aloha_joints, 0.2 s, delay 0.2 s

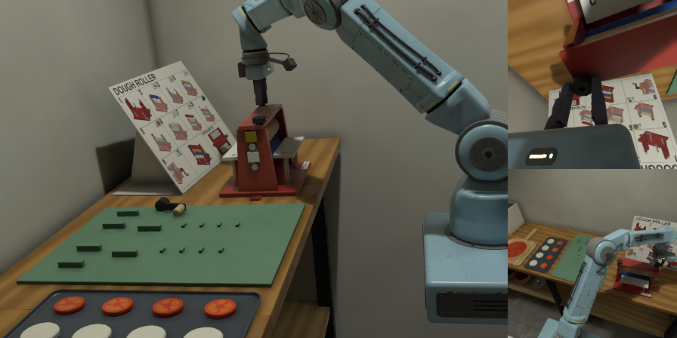R joints 8 41 -44 73 1 92 -73, 561 -300 184, 0 0 -100, 7 100 0, 28. Torso joints 497. Base. Camera 189 1203 469, 25 -93 -29, -97 -23 -11
[0.132, 0.711, -0.759, 1.274, 0.009, 1.598, -1.277, 0.39, 0.497, 0.000, 0.000, 0.000]

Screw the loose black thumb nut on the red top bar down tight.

[0.057, 0.839, -1.022, 1.199, 0.158, 1.748, -0.513, 0.28, 0.497, 0.000, 0.000, 0.000]
